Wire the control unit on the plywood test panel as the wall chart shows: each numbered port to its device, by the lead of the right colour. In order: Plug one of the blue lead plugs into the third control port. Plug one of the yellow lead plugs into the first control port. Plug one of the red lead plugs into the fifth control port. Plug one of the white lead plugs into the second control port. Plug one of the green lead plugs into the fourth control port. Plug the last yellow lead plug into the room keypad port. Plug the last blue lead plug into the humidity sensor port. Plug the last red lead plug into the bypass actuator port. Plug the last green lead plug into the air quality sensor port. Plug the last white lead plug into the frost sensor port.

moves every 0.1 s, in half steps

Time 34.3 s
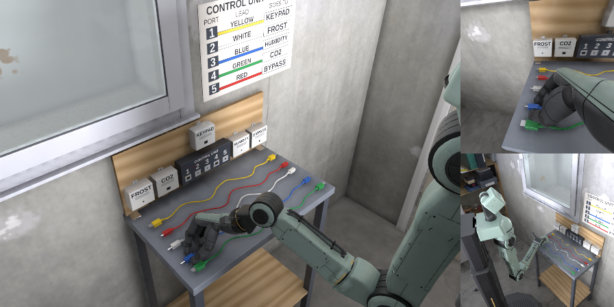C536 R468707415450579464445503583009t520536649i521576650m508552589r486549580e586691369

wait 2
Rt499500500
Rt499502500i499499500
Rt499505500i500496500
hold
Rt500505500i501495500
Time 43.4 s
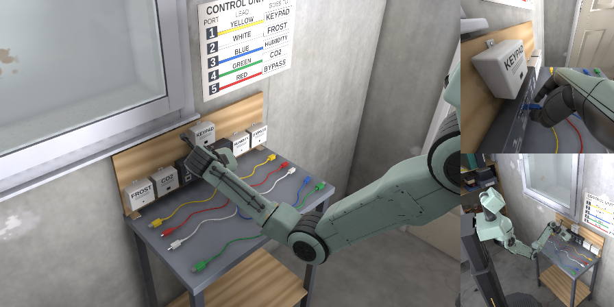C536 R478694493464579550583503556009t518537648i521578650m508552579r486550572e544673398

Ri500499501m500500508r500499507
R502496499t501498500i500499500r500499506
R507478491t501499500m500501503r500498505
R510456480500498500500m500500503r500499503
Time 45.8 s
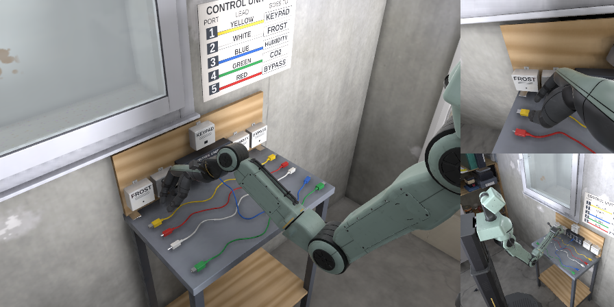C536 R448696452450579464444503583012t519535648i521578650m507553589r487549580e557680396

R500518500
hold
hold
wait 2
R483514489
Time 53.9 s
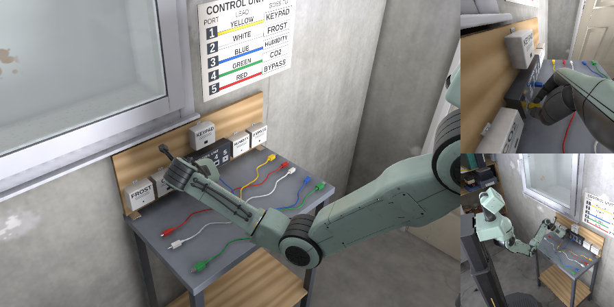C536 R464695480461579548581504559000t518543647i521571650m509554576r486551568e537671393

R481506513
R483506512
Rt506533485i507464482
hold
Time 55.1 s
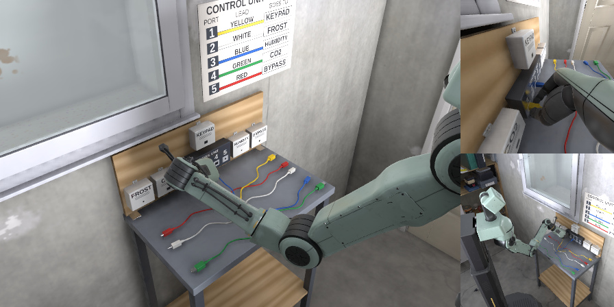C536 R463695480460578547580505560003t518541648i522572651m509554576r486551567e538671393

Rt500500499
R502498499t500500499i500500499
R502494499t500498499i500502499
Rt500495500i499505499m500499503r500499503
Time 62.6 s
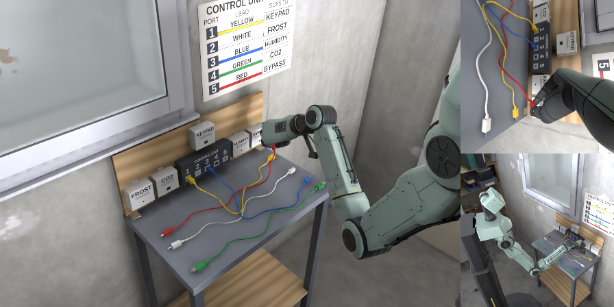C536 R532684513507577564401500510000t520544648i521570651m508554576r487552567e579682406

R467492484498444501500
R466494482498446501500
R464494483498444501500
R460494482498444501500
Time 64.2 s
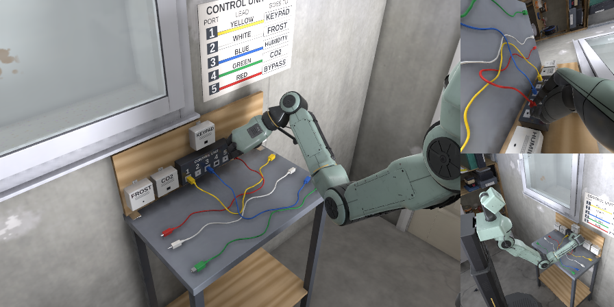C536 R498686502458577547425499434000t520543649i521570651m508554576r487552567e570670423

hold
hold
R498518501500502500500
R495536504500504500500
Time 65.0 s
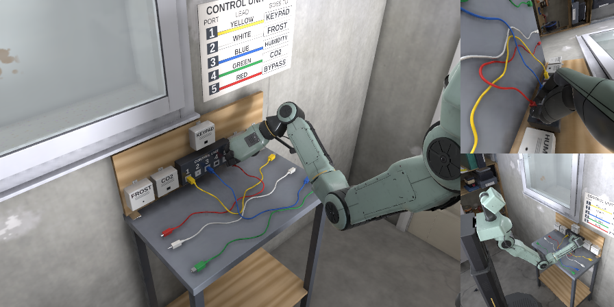C536 R496695504459577549423500436000t520544649i521571651m508554576r487552567e570672421

R494500508t502508498
R494500508
R494500506
R494500506
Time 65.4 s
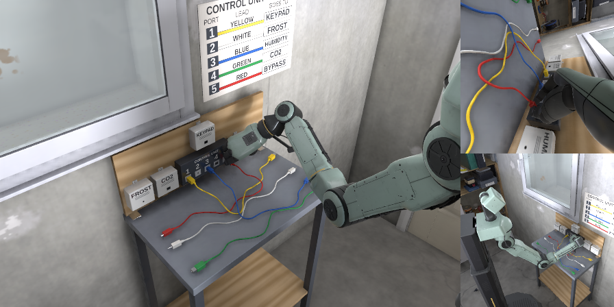C536 R495695505459577549423500437000t520543649i521570651m508554575r487552567e569671422

R494500506
R494500508t501509497
Rt501511497i502489496
Rt500512496i502487495
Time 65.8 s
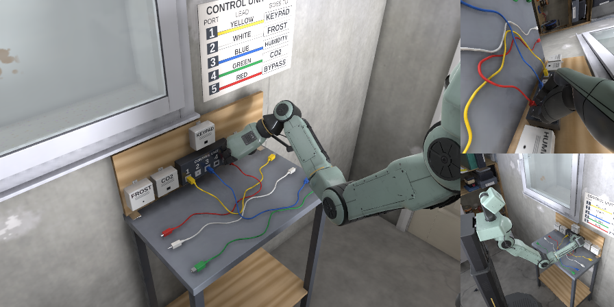C536 R494695506459577549423500436000t521544649i521570651m508554575r487552567e569670423

Rt500514496i502485495
Rt500516495i502484495
Rt501521492i504479492m500500501r500500501
R496500506t502531486i506468485
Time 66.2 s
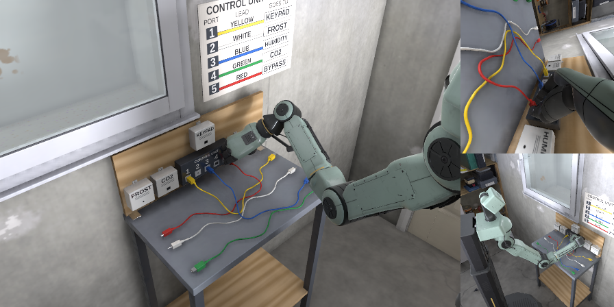C536 R494695506459577549423500437000t521544649i521570651m508554576r487552567e569670423

R494502508t503536483i507463481
R493502509
R491502512
R492502513m500500499
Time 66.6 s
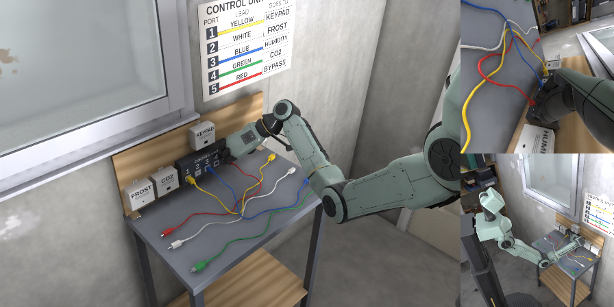C536 R494695507459577549423500436000t521545648i522570651m508554576r486552568e568669424

R491504516
R489504517
R489504517
hold
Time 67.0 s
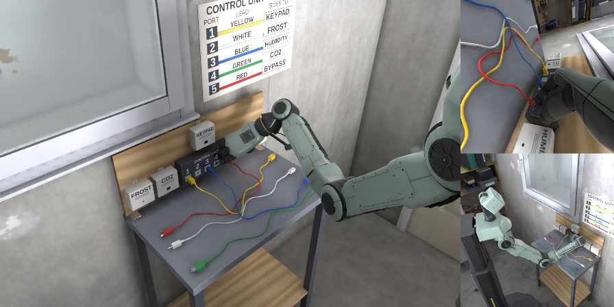C536 R493694508459577549423500436000t521545648i523570651m508554576r486552568e568668425

hold
R496504506
R500504500
R502502499
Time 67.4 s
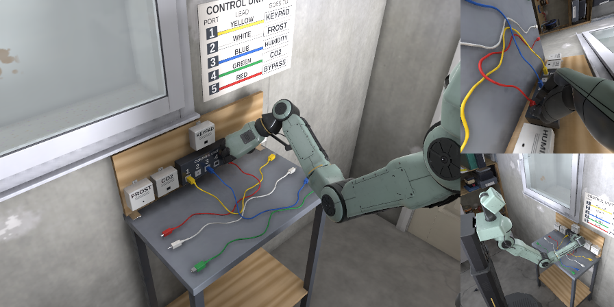C536 R493695508459577549423500436000t521545648i522570651m508554575r486552568e568669425

R503502497t503527489i505471487
R502502499t501509497i501490497
R501500502t501500500i501500500
Rt501499500i501500500
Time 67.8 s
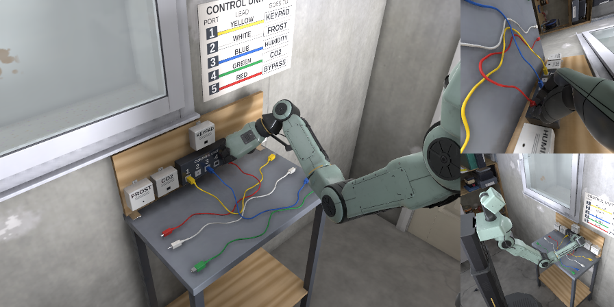C536 R493695507459577549423500437000t520544648i521572651m508554575r486552568e568669424

Ri501500500
R501496502t501499500i501500500
R500494500t501497499i500502499
Rt500493500i499505499m500499503r500499503
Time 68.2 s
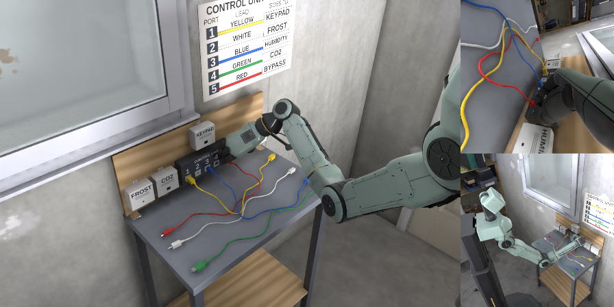C536 R493694508459577549423500437003t521542648i522574651m508554576r486552568e568669425

Rm500499507r500499506
Rt499496501i499502500m500501508r500499506
Rm500500506r500499506
R501496497r500498505
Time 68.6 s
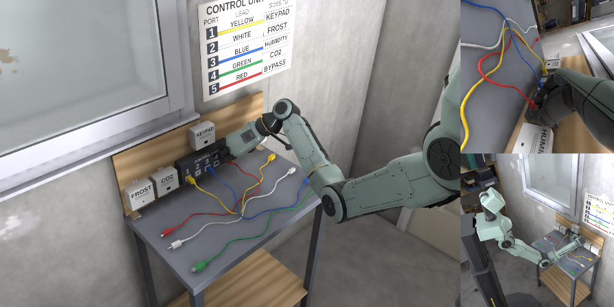C536 R494694508459577549423500437010t520536649i521577650m508553584r487550576e568669425

R509474490m500500503r500498505
R520454485500502500500
R539448484500516500500m500500503
R556452485500532500500
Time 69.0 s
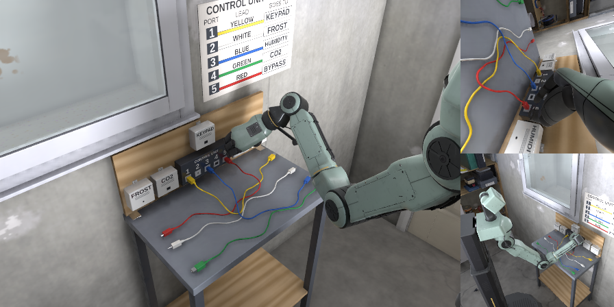C536 R499686505462577552419500441010t520536649i521577650m508553587r487548580e570671422

R562468491500544500500m500500502
R563486499500552500500m500500502
R558498503500556500500
R553504505500556500500
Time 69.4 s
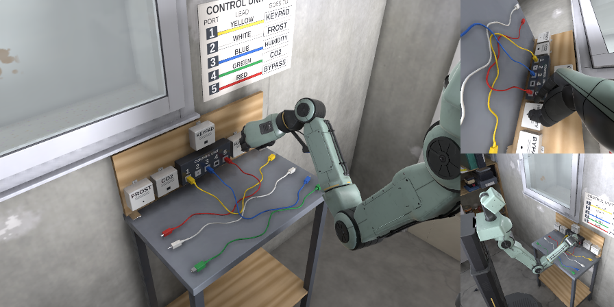C536 R515681504487577563402499480010t520536649i521577650m508553589r487548580e575679411

R549504506500556500500
R549504506502558499500
R549504506501558497500
R549504508501556497500
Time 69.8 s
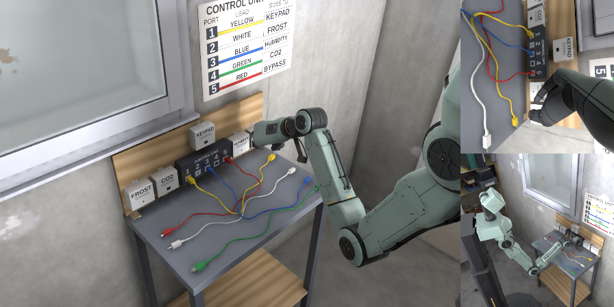C536 R526682506511577563402499518010t520536649i521577650m508553589r487548580e577683402

R552506509501556497500
R555508511502556499500
R556518510502556499500
R559530511501554497500
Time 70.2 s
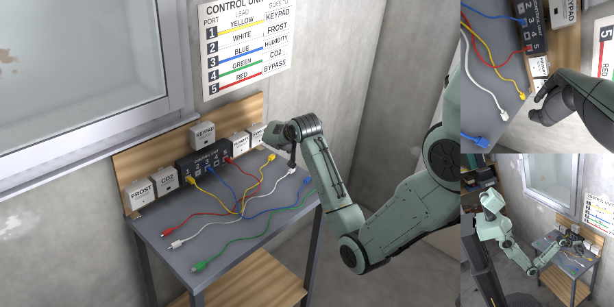C536 R541685507539577551421499562010t520536649i521577650m508553589r487548580e576684398

R548542509499540498500
R528554507499522498500
R514552504501510497500
R504540499
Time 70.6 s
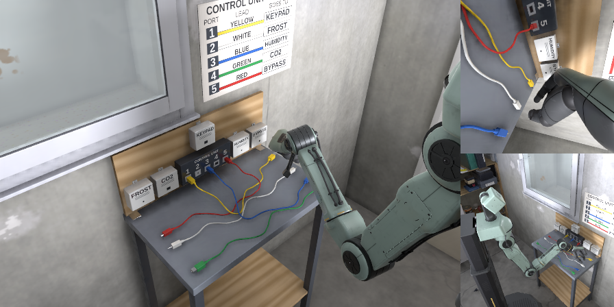C536 R547694508547577544432500573010t520536649i521577650m508553589r487548580e577686395

R499522498
R500508500500500500500
hold
hold
hold
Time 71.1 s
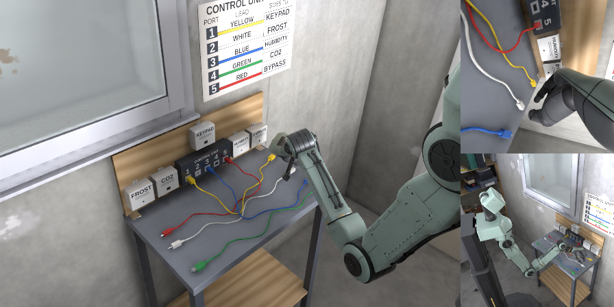C536 R547697508547577544432500573010t520536649i521577650m508553589r487548580e578686393

R500518500500502500500
R500536500
R500540500
R500534500
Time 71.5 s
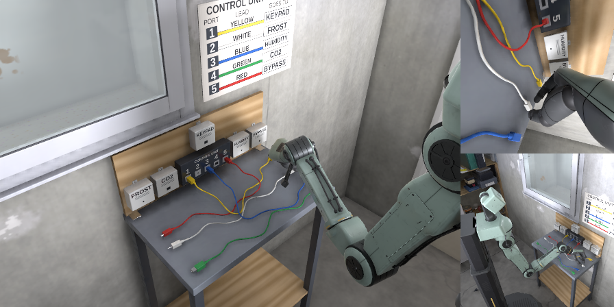C536 R547704508547577543433500574010t520536649i521577650m508553589r487548580e579687392

R500526500
R500520500
R500510500
hold
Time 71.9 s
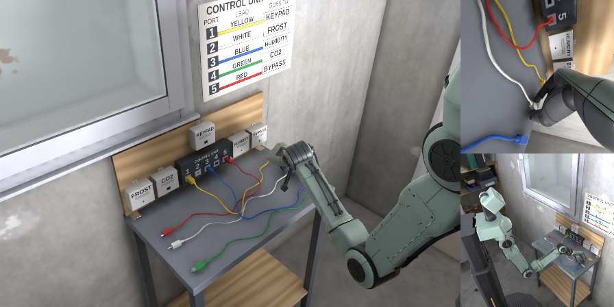C536 R547707508547577544433500574009t520536649i521577650m508553589r487548580e579687390

Rt500503500i500498500
Rt499506500i500495500
R502504499499502498500t500506500
Rt500506500i501494500
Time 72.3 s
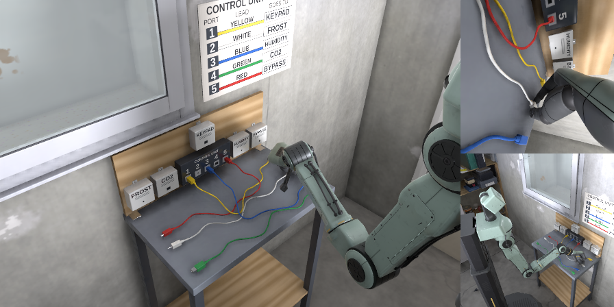C536 R547707508548576544433500574003t519542649i521574651m508553589r487548580e579687390

Rt500505500i501493500
Rt500505500i501492500
Rt500504498i501494498
Rt501510496i502488495m500500497r500500497
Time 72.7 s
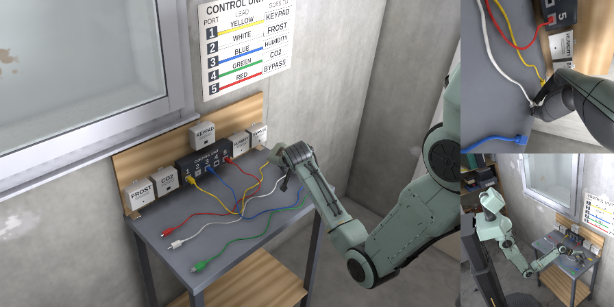C536 R547707508548576544433500574000t519543649i521572651m508553589r487548580e579687390

Rt502516494i503483493m500499496r500500496
Rt502517494i503482493
Rm500500496r500500496
Rm500500496
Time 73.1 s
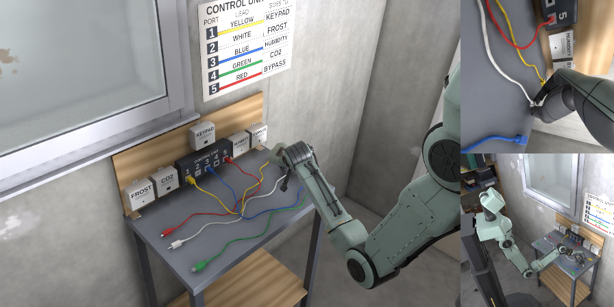C536 R547707508548576544433500574000t519545648i521571650m508552585r487548575e579687390

Rm500500496r500500497
Rm500500496r500501497
hold
R501500497m500500496r500501497
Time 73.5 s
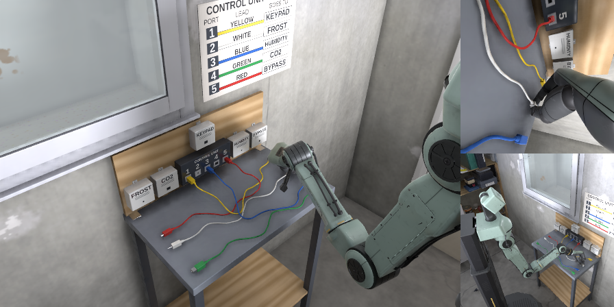C536 R547707508548576544433500574000t519545648i521571650m508553580r487549571e579687390

R500478500
R498448501500496500500t502513496i503485495m500501497r500501497
R492422494500482500500t502512497i502487496
R483412487498468501500t502510497i502488496r500502498
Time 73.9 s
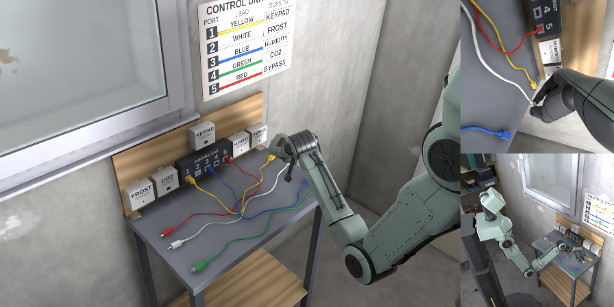C536 R546695507544576548426500568000t519544649i522571650m508553576r487550568e578687392

R467426480498456501500t502512496i502487496m500501499
R453448474500448500500t502514495i502485495
R446470472500446500500t502516494i502483494
R445486470498446501500i503482494
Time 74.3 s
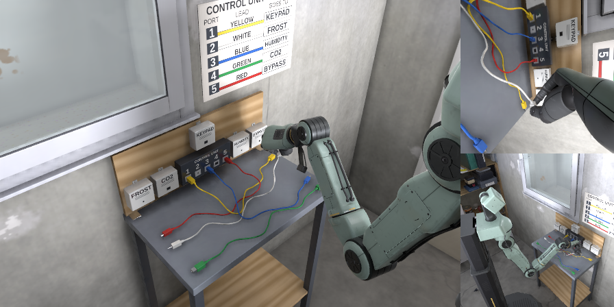C536 R534685502522576561406500534000t520545648i521571650m508554575r487552567e579686395

R448492472498446501500
R448494474498446501500
R449496475498446501500
R449496475499446503500
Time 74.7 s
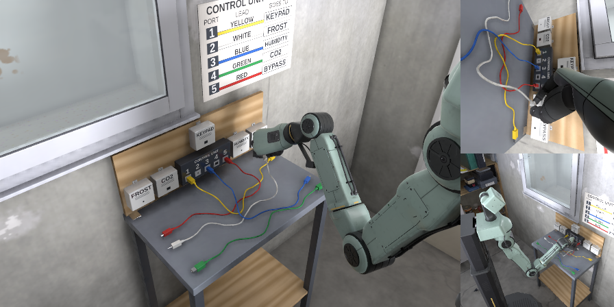C536 R521683497497576565400501494000t520545648i522571651m508554575r487552567e579685398

R449496475499446503500
R447496474498446501500
R440496472498446501500
R433494471498446501500
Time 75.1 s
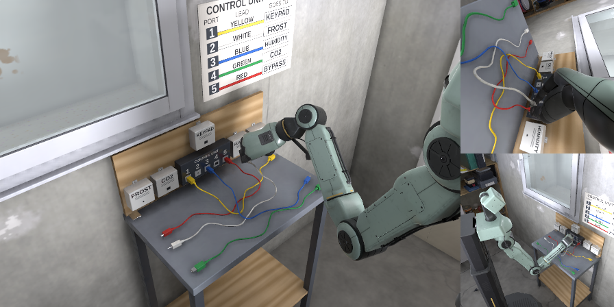C536 R508682490471576558411500455000t520545648i522571651m508554575r487552567e576682406

R420494466498450501500
R410492461496458501500
R410494461498474501500
R416500466t503516495
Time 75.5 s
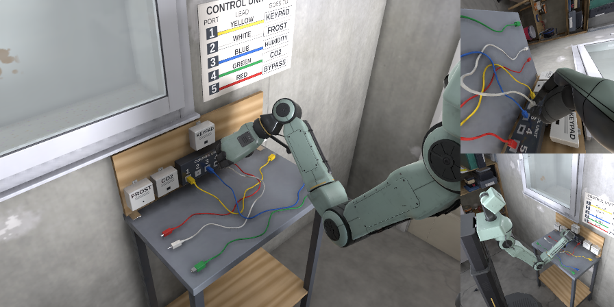C536 R488681482457577548425500433000t519545648i522571651m508554575r487552567e568677412

R428510476
R445516489
R465520502
R482522508
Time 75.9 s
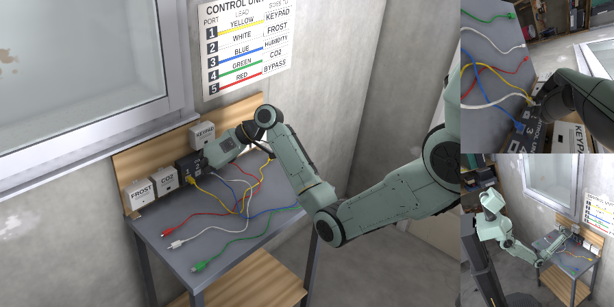C536 R477685481457577548425500433000t520544648i522571651m508554575r487552567e563675411

R494514506
R499504503t503514496i501485495
Rt503512496i501487495
Rt503507498i501492497
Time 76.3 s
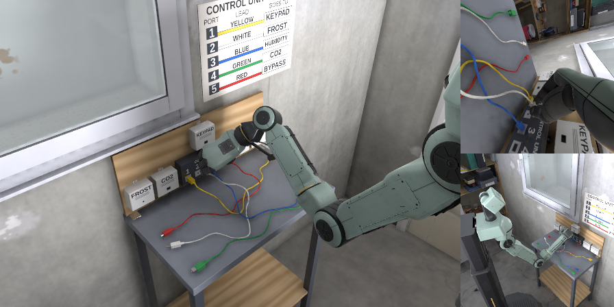C536 R476686481457577548425500433000t520544649i521571650m508554575r487552567e563675411

hold
Ri501492498
hold
hold
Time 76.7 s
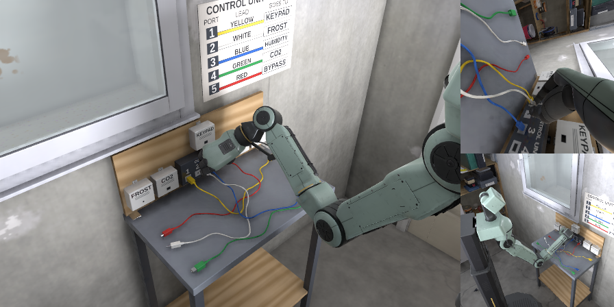C536 R476686481457577548425500433000t521544649i521571651m508554575r487552567e563675411

hold
hold
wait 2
R499518503500498500500
R495536504
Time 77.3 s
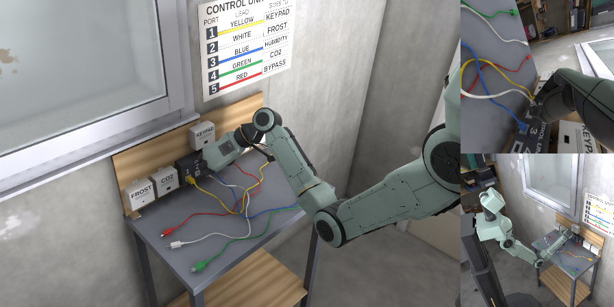C536 R476689482457577547426500433000t521544649i521571651m508554575r487552567e563675411

R494538506500498500500t500508498
R494528506500496500500
R493516509
R493506509
